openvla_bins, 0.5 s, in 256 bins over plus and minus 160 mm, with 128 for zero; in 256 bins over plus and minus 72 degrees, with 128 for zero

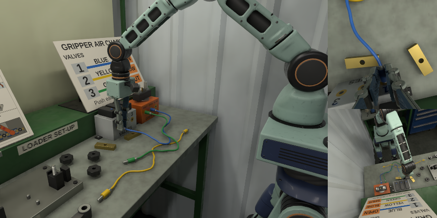R -160 60 907, -3 93 36, -50 30 -81, 13. Camera 443, 1 -94 -35

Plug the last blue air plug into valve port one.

120 126 133 128 128 128 1
